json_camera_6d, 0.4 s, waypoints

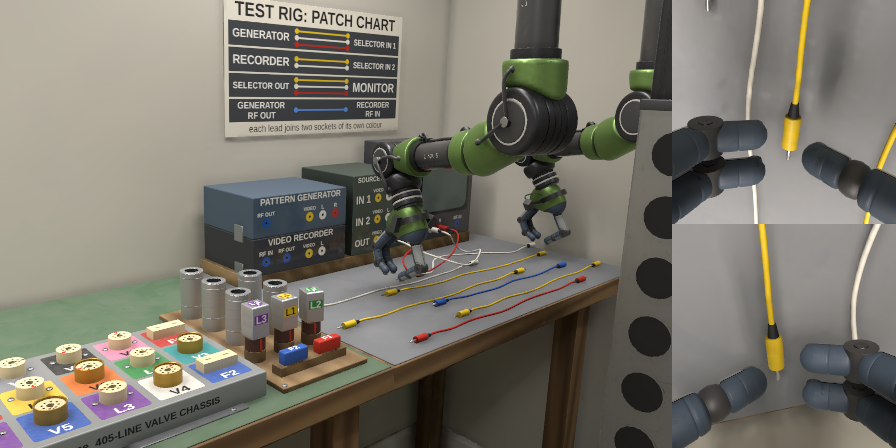R 514 44 1605, -3 92 40, -64 -32 69, 18, tips 0 -18 129, 12 17 131, -12 17 131. L 117 106 1279, -20 93 32, 62 37 -69, 19, tips 0 19 130, 12 -18 130, -12 -17 130. Base. Camera 413, 3 -98 -21
{"right": {"position": [0.514, 0.044, 1.605], "rotation": [-0.766, 0.231, -0.600, -0.642, -0.324, 0.695], "gripper": 0.018, "thumb": [0.000, -0.018, 0.129], "index": [0.012, 0.017, 0.131], "middle": [-0.012, 0.017, 0.131]}, "left": {"position": [0.117, 0.106, 1.279], "rotation": [0.759, -0.061, 0.648, 0.620, 0.368, -0.693], "gripper": 0.019, "thumb": [0.000, 0.019, 0.130], "index": [0.012, -0.018, 0.130], "middle": [-0.012, -0.017, 0.130]}, "base": [0.000, 0.000, 0.000]}

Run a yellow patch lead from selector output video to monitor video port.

{"right": {"position": [0.515, 0.084, 1.613], "rotation": [-0.770, 0.193, -0.609, -0.638, -0.229, 0.735], "gripper": 0.019, "thumb": [0.000, -0.019, 0.130], "index": [0.012, 0.018, 0.131], "middle": [-0.012, 0.018, 0.131]}, "left": {"position": [0.114, 0.145, 1.287], "rotation": [0.765, -0.049, 0.642, 0.633, 0.239, -0.736], "gripper": 0.019, "thumb": [0.000, 0.019, 0.130], "index": [0.012, -0.018, 0.131], "middle": [-0.012, -0.017, 0.130]}, "base": [0.000, 0.000, 0.000]}
